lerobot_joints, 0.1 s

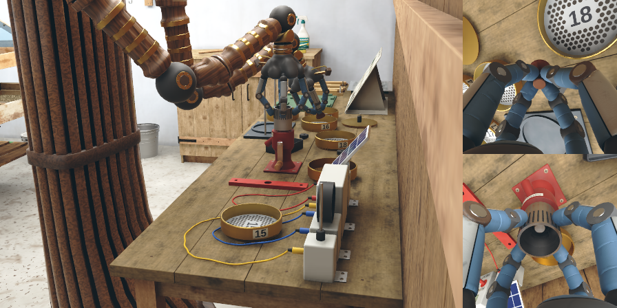R joints -42 34 -24 85 15 -116 42, 431 317 194, 0 0 -100, 89 45 0, 52, tips 0 -36 178, 36 0 177, 0 36 177, -36 -1 178. L joints 31 -1 21 118 1 -90 74, 416 674 127, 27 34 -90, 60 -79 -12, 11, tips 0 15 178, 15 0 178, 0 -15 179, -15 0 178. Torso joints 507. Camera 1098 -1181 555, -48 83 -29, 87 49 -4
{"right_j1.pos": -41.6, "right_j2.pos": 33.7, "right_j3.pos": -24.3, "right_j4.pos": 85.3, "right_j5.pos": 14.6, "right_j6.pos": -115.9, "right_j7.pos": 42.0, "right_grip.pos": 27, "right_thumb_x.pos": 0.0, "right_thumb_y.pos": -35.9, "right_thumb_z.pos": 177.6, "right_index_x.pos": 35.9, "right_index_y.pos": 0.1, "right_index_z.pos": 177.2, "right_middle_x.pos": -0.3, "right_middle_y.pos": 36.1, "right_middle_z.pos": 177.2, "right_ring_x.pos": -36.0, "right_ring_y.pos": -1.3, "right_ring_z.pos": 177.5, "left_j1.pos": 30.7, "left_j2.pos": -1.2, "left_j3.pos": 21.4, "left_j4.pos": 117.5, "left_j5.pos": 0.6, "left_j6.pos": -90.3, "left_j7.pos": 73.9, "left_grip.pos": 6, "left_thumb_x.pos": 0.0, "left_thumb_y.pos": 15.0, "left_thumb_z.pos": 178.4, "left_index_x.pos": 15.4, "left_index_y.pos": -0.1, "left_index_z.pos": 178.5, "left_middle_x.pos": 0.0, "left_middle_y.pos": -15.4, "left_middle_z.pos": 178.8, "left_ring_x.pos": -15.1, "left_ring_y.pos": 0.4, "left_ring_z.pos": 177.8, "t1.pos": 507.4}

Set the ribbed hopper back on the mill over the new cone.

{"right_j1.pos": -41.5, "right_j2.pos": 33.5, "right_j3.pos": -24.2, "right_j4.pos": 85.3, "right_j5.pos": 14.6, "right_j6.pos": -115.4, "right_j7.pos": 65.4, "right_grip.pos": 19, "right_thumb_x.pos": 0.0, "right_thumb_y.pos": -17.8, "right_thumb_z.pos": 168.4, "right_index_x.pos": 9.9, "right_index_y.pos": 0.2, "right_index_z.pos": 164.3, "right_middle_x.pos": -1.9, "right_middle_y.pos": 10.6, "right_middle_z.pos": 165.2, "right_ring_x.pos": -10.4, "right_ring_y.pos": -3.0, "right_ring_z.pos": 165.3, "left_j1.pos": 30.7, "left_j2.pos": -1.2, "left_j3.pos": 21.4, "left_j4.pos": 117.5, "left_j5.pos": 0.6, "left_j6.pos": -90.2, "left_j7.pos": 73.9, "left_grip.pos": 0, "left_thumb_x.pos": 2.0, "left_thumb_y.pos": -6.0, "left_thumb_z.pos": 165.3, "left_index_x.pos": -14.6, "left_index_y.pos": 2.9, "left_index_z.pos": 157.5, "left_middle_x.pos": 2.1, "left_middle_y.pos": 13.7, "left_middle_z.pos": 158.9, "left_ring_x.pos": 11.9, "left_ring_y.pos": 0.4, "left_ring_z.pos": 158.8, "t1.pos": 508.1}
